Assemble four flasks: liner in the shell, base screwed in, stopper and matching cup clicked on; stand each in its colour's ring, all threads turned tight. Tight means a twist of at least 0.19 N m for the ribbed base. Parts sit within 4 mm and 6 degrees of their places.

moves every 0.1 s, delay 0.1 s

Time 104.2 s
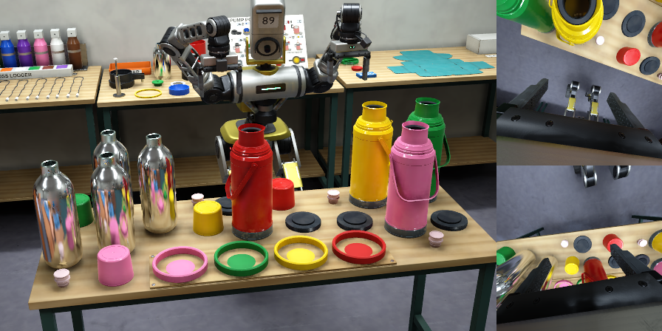C525 R475657731500600500597500525110e435626786 L579651744500600500403500475110e587626810

hold
R500507497 L498506500
R499519492e491514488 L495516500500501500500e512501504
R497534485e487524481 L492529500500502500500e521505504
R496545480 L489539499500502500500e524507503
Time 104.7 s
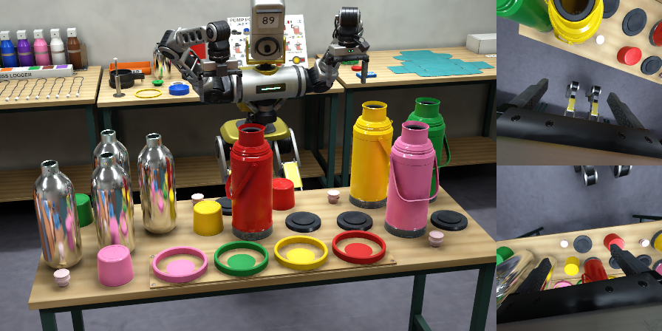C525 R475662729500600500597500525110e433628783 L578655744500600500403500476110e589626810

R497550478 L487545499500503500500e519507502
R497550478e492526481 L487547499500503500500e517511498
R497544481 L489547498500503500500e516515493
R497533485 L490546496500503501500e512515491
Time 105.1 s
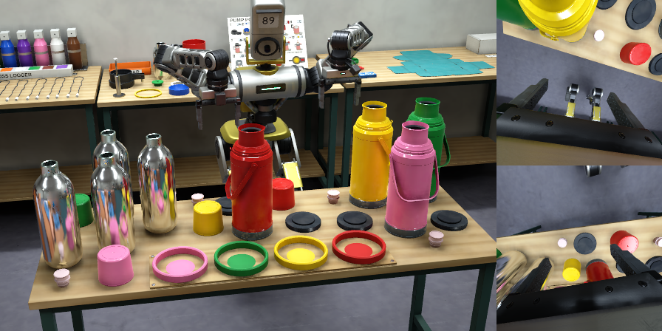C525 R474683720500600501597500525110e429639776 L572675744501600500402501480110e597629811

R498518492 L493538496500502501500e506511492
R499507497 L496528496500501500500
L498515497500501500500
L500506499
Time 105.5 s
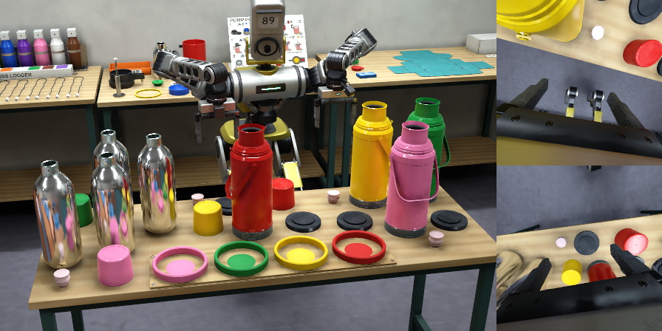C525 R473690716500600500597500525110e429643773 L570689742500600500402500482110e601634807

hold
hold
hold
R500499500 L500498500
R500495500e500496499 L500495500e500495500
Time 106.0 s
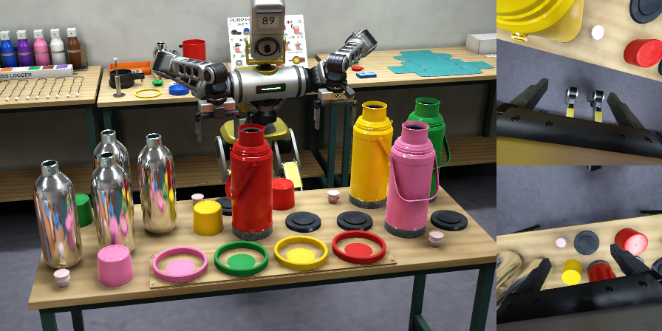C525 R473690716500600500597500525110e429643773 L570690742500600500402500483110e601635807

R500490500e500491499 L499490500e500489500
R500486500e500485500 L499486500e500484500
R500482500e500481500 L500482500e500481500
R501478500e501478500 L500478500e500479500
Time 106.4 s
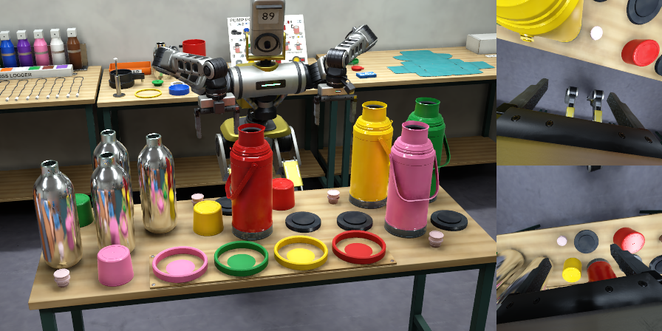C525 R473685716500600500597500525110e428639773 L570685742500600500402500483110e601631807

R500474500e501477500 L500474500e499478500
R500475500e501478500 L500475500e499478500
R500476500e500478500 L500476500e499478500
R500478500e500479500 L500478500e500478500
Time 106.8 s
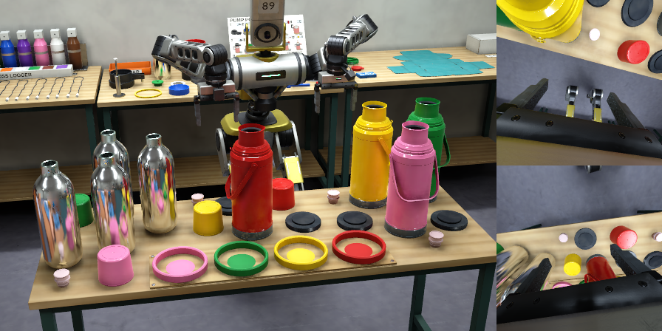C525 R473674716500600500597500525110e429630773 L570675742500600500402500483110e601622807

R500479500e500479500 L500478500e500479500
R500481500e500480500 L500480500e500480500
R500480500e500480500 L501480500e500480500
R500480500e500480500 L500480500e500480500
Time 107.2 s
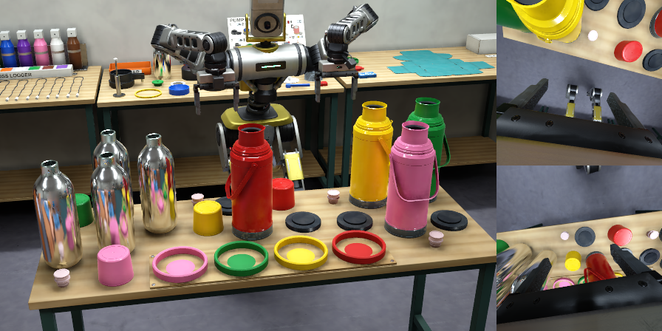C525 R473665716500600500597500525110e429621773 L570665742500600500402500483110e601612807

R500480500e500480500 L500481500e500480500
R500481500e499480500 L500482500e500480500
R500480500e500479500 L500480500e500479500
R500478500e500479500 L500478500e500479500
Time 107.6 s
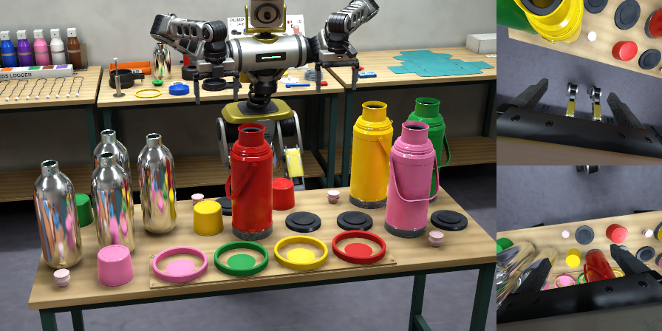C525 R473657716500600500597500525110e429612773 L570657742500600500402500483110e601604807

R500479500e500479500 L500479500e500479500
R500480500e500479500 L500479500e500479500
R500480500e500479500 L500479500e500479500
R500479500e500479500 L500479500e500479500
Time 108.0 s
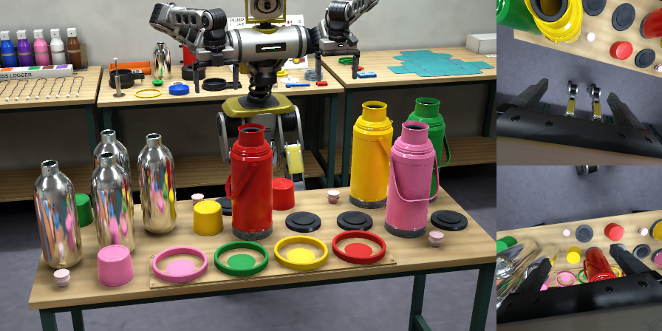C525 R473648716500600500597500525110e429603773 L570648742500600500402500483110e601595807

R500479500e500479500 L500480500e500480500
R500479500e500480500 L500480500e500480500
R500481500e499480500 L500481500e501480500
R500480500e499479500 L500479500e500479500
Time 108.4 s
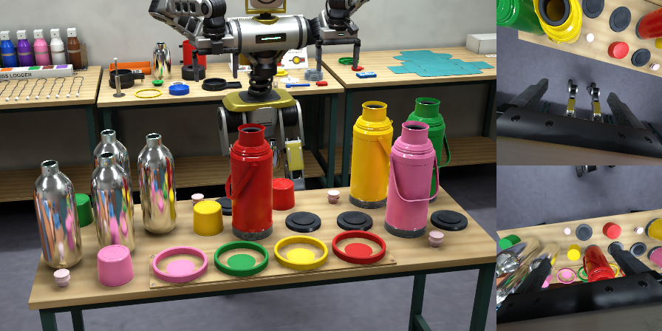C525 R473639716500600500597500525110e429594773 L570639742500600500402500483110e601586807

R499479500e500479500 L500479500e500479500
R500480500e500479500 L500480500e500480500
R500483500e499480500 L500483500e501480500
R500487500e499483500 L500487500e501482499
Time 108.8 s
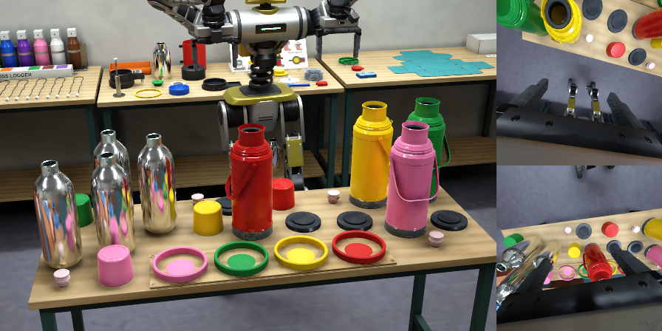C525 R473630716500600500597500525110e429585773 L570630742500600500402500483110e601577807

R500492500e499490500 L500492500e501489500
hold
hold
hold
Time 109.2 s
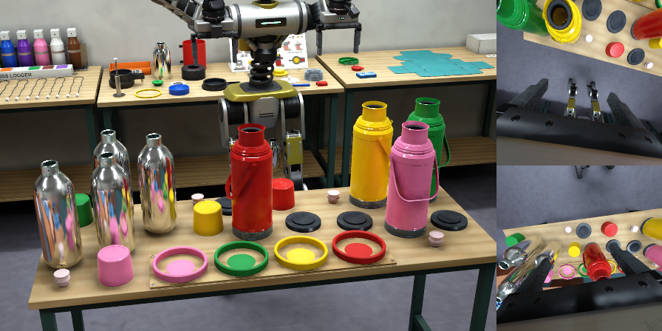C525 R473628717500600500597500525110e429580773 L570628742500600500402500483110e601572807

R500499500 L500499500
hold
B500500499
B500500494
B500500484
B500500473
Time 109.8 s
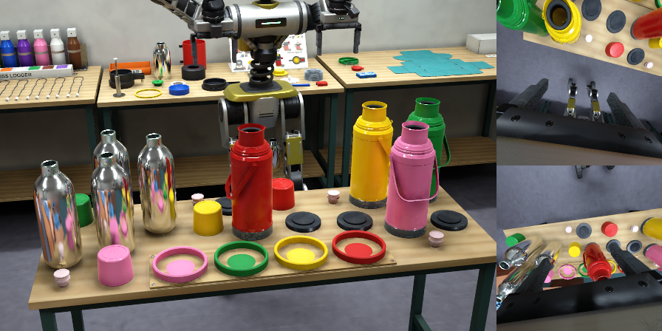C525 R472627717500600500597500525110e428581773 L569627741500600500401500483110e601572806

R498500500 B500500462
L499500500 B500500453
B501500444
R499500501 L499500500500501500500 B501500437
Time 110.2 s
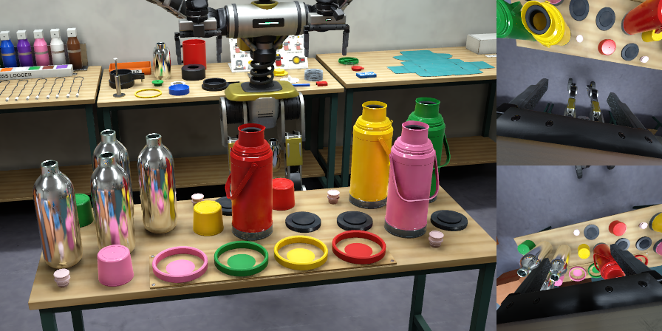C525 R458627722500600500599500514110e420581783 L557627736500600500400500494110e595572797

B501500430
L499499500 B500500425
B500500422
B500500420
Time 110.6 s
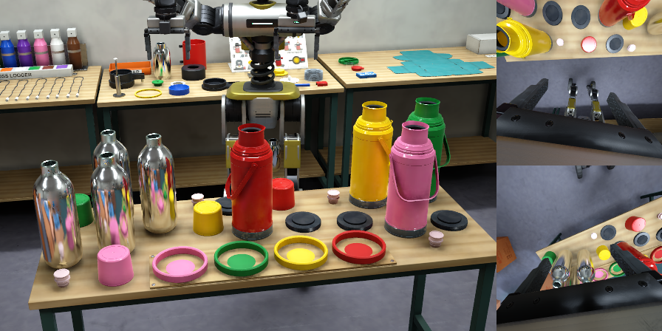C525 R432628735500600500600500494110e407581803 L532628729500600500401500515110e582572781

L500500500 B501500420
B501500421
B500500423
B500500427
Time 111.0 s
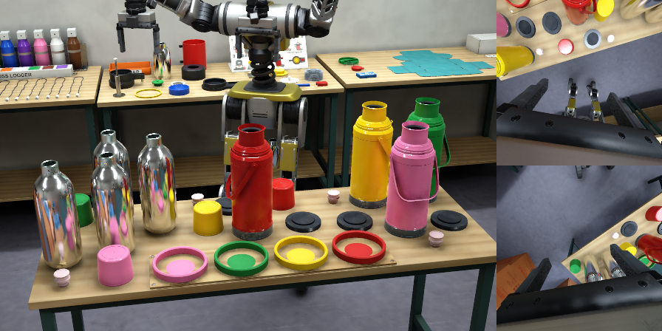C525 R407628757500600500596500470110e398581829 L502627728500600500407500538110e563572767

B500500433
B501500439
B501500447
B500500456
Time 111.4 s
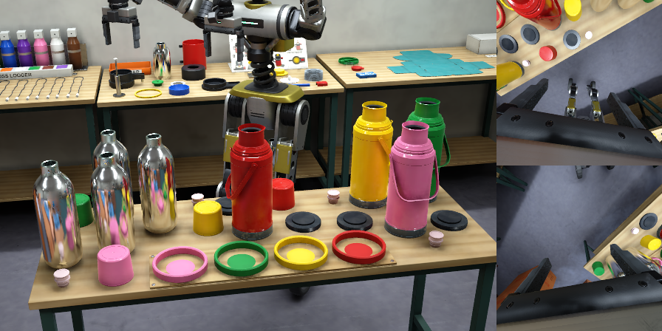C525 R389627781500600500587500452110e396581852 L477627732500600500417500556110e544572758

B500500467
R501499499 B500500477
L501500499 B500500488
R501500498 L502500499500499500500 B501500499
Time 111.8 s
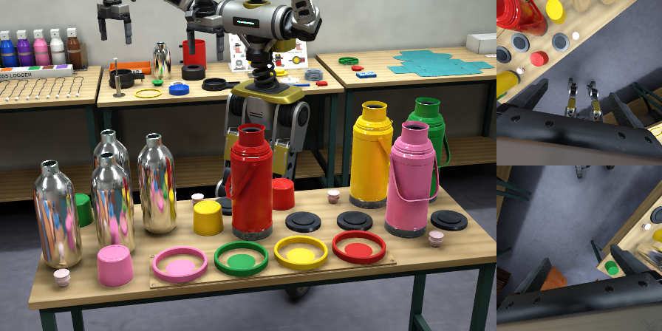C525 R382627794500600500582500442110e396581865 L464627737500600500424500564110e534572755

B506500511
B512500523
B518500534
R500501498 L500501498 B524501545
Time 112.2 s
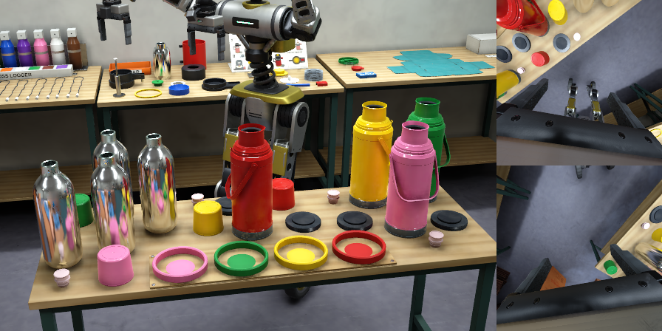C525 R383627789500600500583500445110e395581859 L466627734500600500421500562110e535572754

R500500498 B529502554
R501500498 L501501498 B533502563
L501501498 B536502570
B539502575
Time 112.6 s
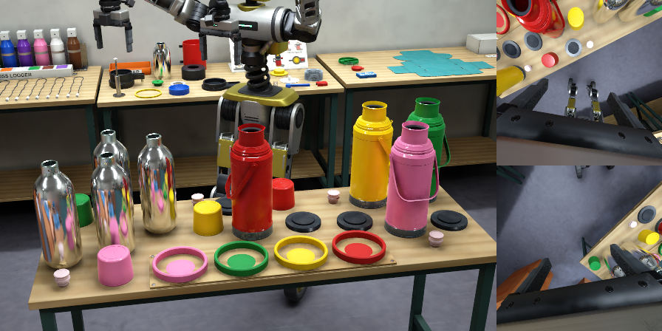C525 R388627759500600500591500458110e389581831 L479627718500600500413500549110e545572748

R500500499 B541503578
B542503579
B541503578
B540503576
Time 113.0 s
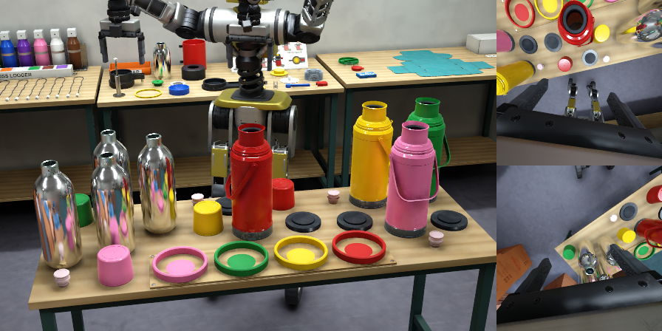C525 R405627718500600500598500480110e389581788 L503627698500600500404500528110e559572743

B537503572
B534502566
B530502558
B526501549
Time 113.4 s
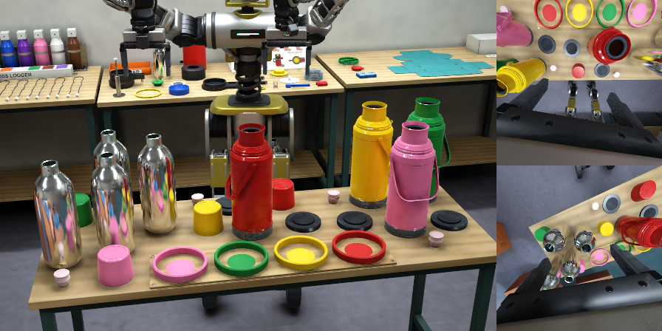C525 R428627683500600500600500502110e398581749 L528628686500600500400500506110e574572742

B520501539
R499500502 L499499501 B514500528
L498499501 B508500516
R498499502
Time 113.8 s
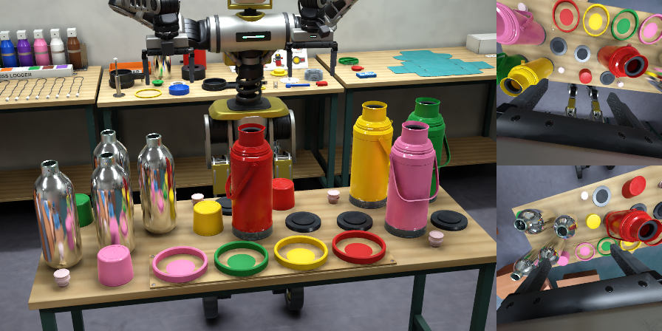C525 R445628667500600500599500514110e407581728 L544628681500600500400500494110e582572743

hold
hold
R500500500 L500500500
hold
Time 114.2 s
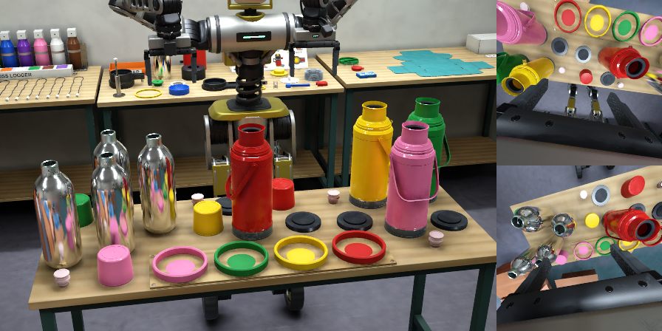C525 R446627666500600500599500515110e407581727 L544627681500600500400500493110e582572742

hold
hold
R496509502500500500494e493508500
R491519503500500500484e486515500
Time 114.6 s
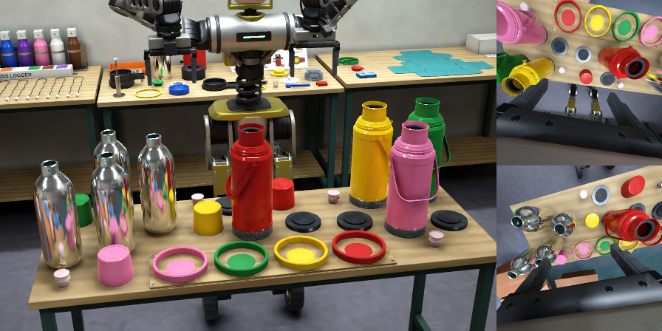C525 R446628666500600500599500515110e407581727 L544627681500600500400500493110e582572742

R485530504
R482536506500500500490
R480540507e477526506
R479541507500500500490
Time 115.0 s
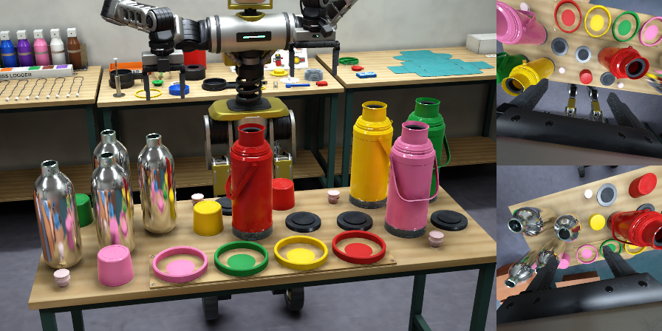C525 R439641668500600500599500515084e400588728 L544627681500600500400500493110e582572742

R480541506
R481538506500500500494
R486529505
R490519503
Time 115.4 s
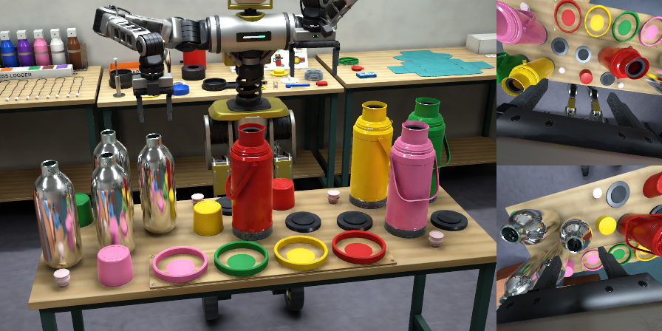C525 R431658671500600500599500515068e392598731 L544627681500600500400500493110e582572742

R495510502
hold
hold
hold
R500510500
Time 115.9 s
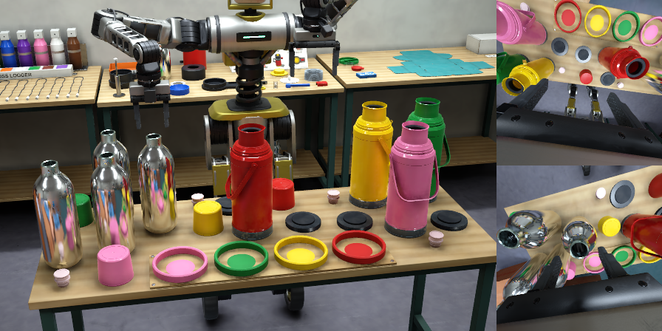C525 R429661672500600500599500515068e390600732 L545627681500600500400500493110e582572742

R500520499
R500524500
R500521500
R500515500
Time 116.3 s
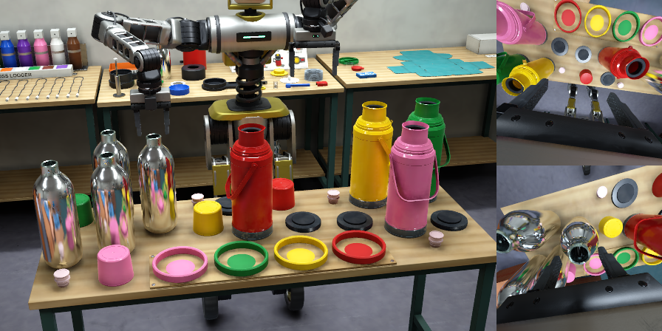C525 R429668671500600500599500515068e390602731 L544627681500600500400500493110e582572742

R500509500500500500460
R500505500500500500460
R500503500500500500460
R500502500500500500490
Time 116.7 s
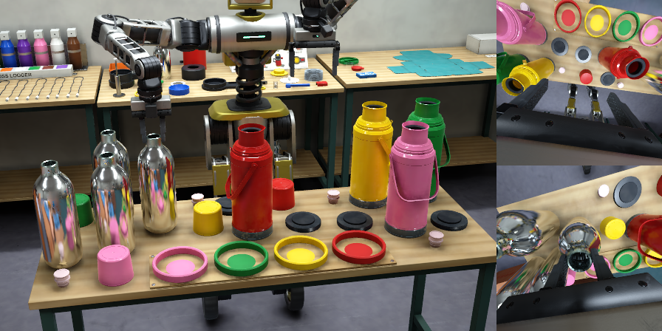C525 R429673672500600500599500515042e390604731 L544627681500600500400500493110e582572742

R500502500500500500490
R500502500500500500490
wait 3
R503491503
R507480508
R515471518
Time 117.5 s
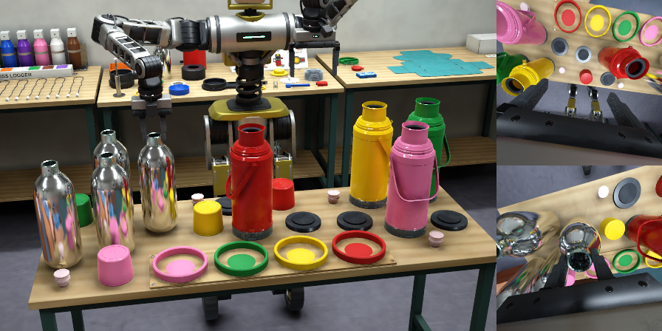C525 R430671673500600501599500515042e390604731 L544627681500600500400500493110e582572742

R523470529
R529476537
R534483540
R538490539e504488500
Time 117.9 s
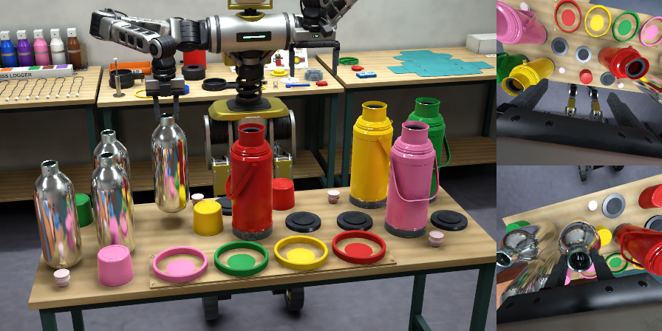C525 R440660685499600500599501515042e388601734 L544627681500600500400500493110e582572742

R543494534
R549497526
R553498518
R554498513e538483472
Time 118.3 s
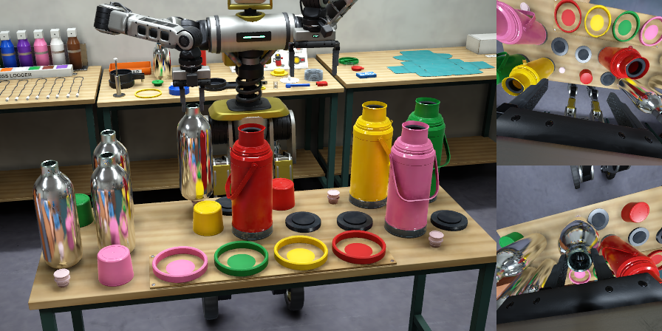C525 R459658698500600500599500515042e393595731 L544627681500600500400500493110e582572742

R552500511e541483474
R542505509e535489480
R529510507e526496485
R516511503e516501490
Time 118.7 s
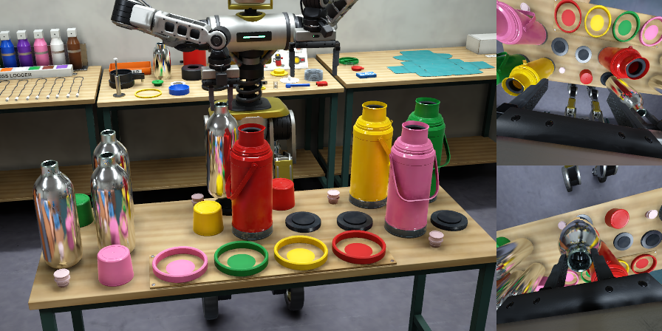C525 R478660703500600500599500515042e409589720 L545627681500600500400500493110e582572742

R507508501e508502495
R502505500e502502498
hold
hold
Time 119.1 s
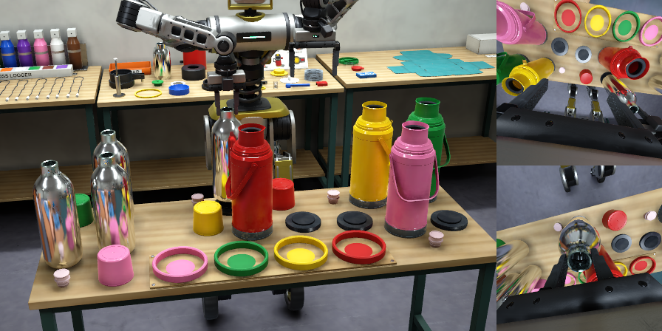C525 R482664703500600500599500515042e413590717 L545627681500600500400500493110e582572742

hold
R499501500
R499503501
R499506501
R500507500
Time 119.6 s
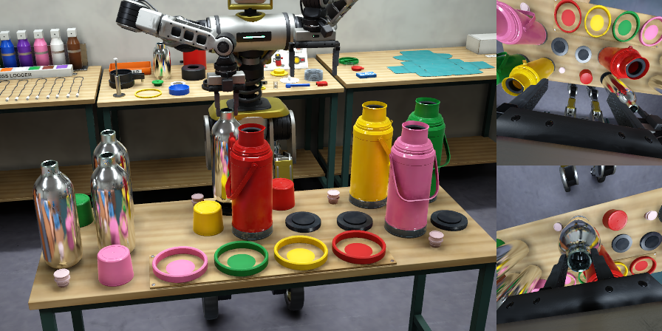C525 R481665703500600500599500515042e413590717 L544627681500600500400500493110e582572742

R500505500
R500504500500500500525
R500502500
R500501500
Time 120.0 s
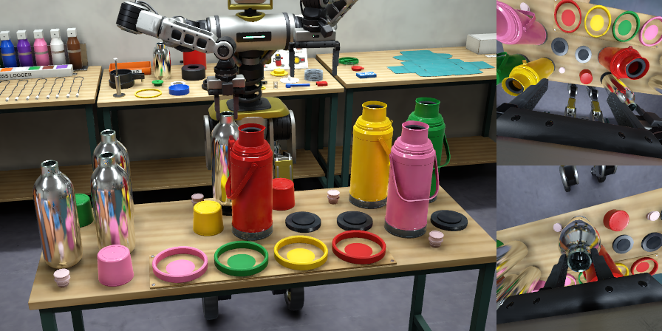C525 R481668703500600500599500515051e413592716 L545627681500600500400500493110e582572742

hold
hold
hold
R500489500 L507506507
R501478499500501500504 L515513514
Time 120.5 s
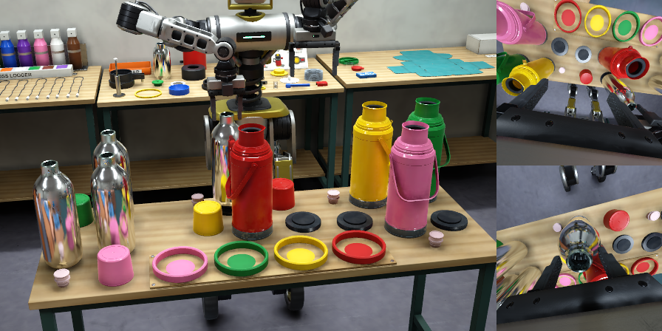C525 R481668703500600500599500515067e413592716 L545628681500600500400500493110e582572742

R505472493500509500500e502486505 L524520521e534509514
R509474484500518500511e509486502 L530525526
R514481472500529500500e518489497 L532528528
R519489462500536500507e527493492 L530526527e535514522
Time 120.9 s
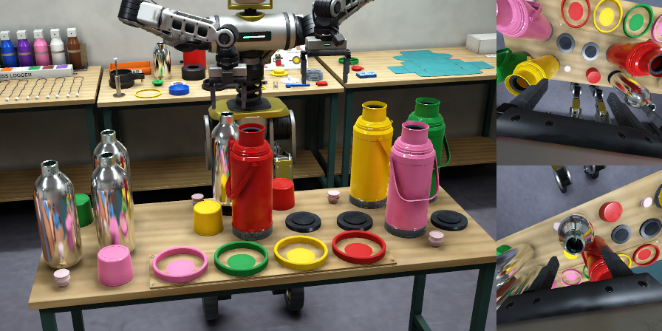C525 R484656698500600500600500496078e415587718 L555637691500600500400500493110e595575748

R522495456500539500500e533497488 L523520521e528515517
R523499454500540500507e536501487 L516514514e518510512
R522500454500540500500e538504488 L508507507
R521500456500539500504e538506490 L502502503
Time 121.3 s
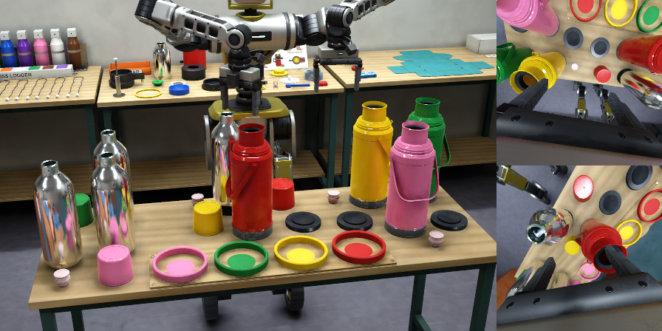C525 R493654680500600501581501442092e428586713 L564645699500600500400500493110e607580756

R517500465499533500500
R512500476499525500500
R506499488499514500500
hold
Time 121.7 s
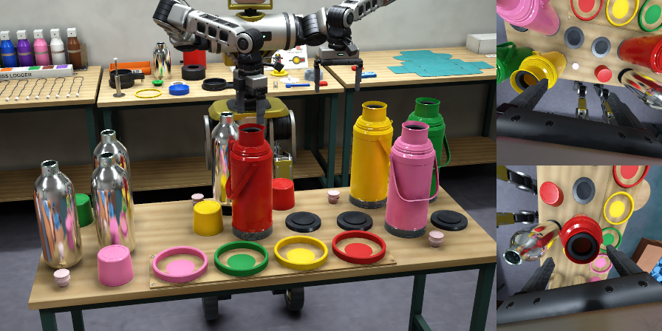C525 R500654667500600500549500413096e442588710 L565645699500600500400500493110e607580756

hold
hold
R500513499500500499500
R500526498
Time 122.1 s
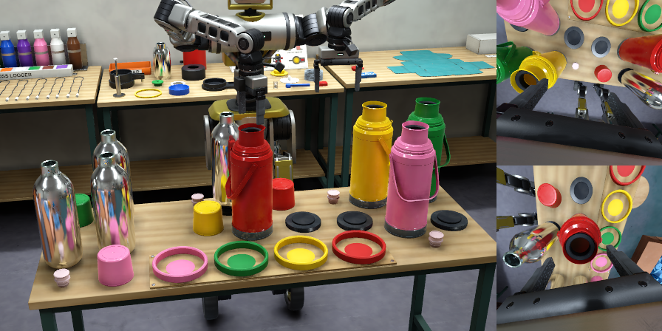C525 R500654666500600500547500412096e443588709 L564645699500600500400500493110e607580756

R499531499
R500527500
R501520500
R500512500500500500460
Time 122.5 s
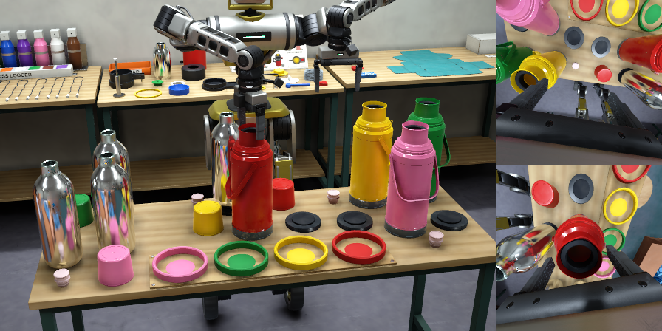C525 R500666666500600500547500412096e443594707 L564645699500600500400500493110e607580756

R500506500500500500460
R500503500500500500460
R500502500500500500490
R500502500500500500490
R500502500500500500490
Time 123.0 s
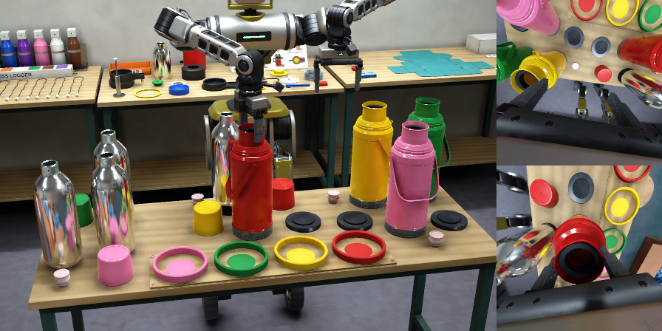C525 R500668666500600500547500412072e443595707 L564645699500600500400500493110e607580756

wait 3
R500490500
R499476501e498486505
R499459502e497478509
R498449504
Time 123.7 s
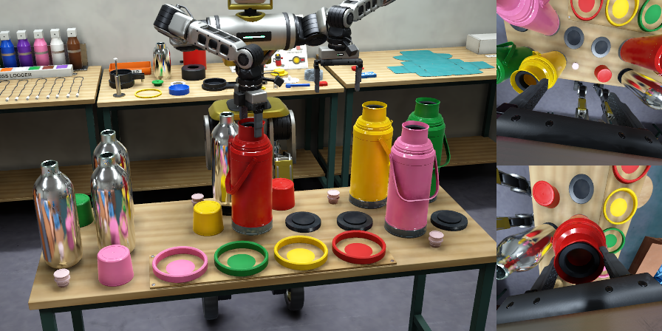C525 R499662666500600501547500412072e443593708 L564645699500600500400500493110e607580756

R498444505
R498444505
R498445504
R499446503
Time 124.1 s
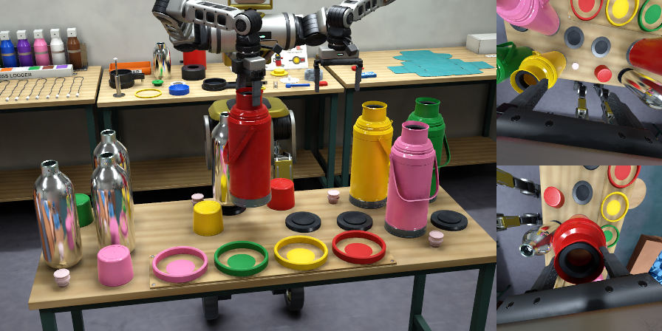C525 R498639668500600501547500412072e441583712 L564645699500600500400500493110e607580756

R498446504e507480512
R497446506e507480513
R496446508e508482513
R495447510e508483513
